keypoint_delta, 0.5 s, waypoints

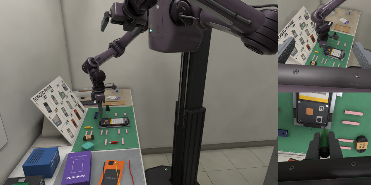R -227 458 950, 0 100 0, 31 0 -95, 14. L -74 5 701, -42 45 79, 90 13 41, 110. Base. Camera 562, 0 34 94, 100 0 0

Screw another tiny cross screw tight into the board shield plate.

R499493500493499477506499523 L500500500500500501500500501 B500500500
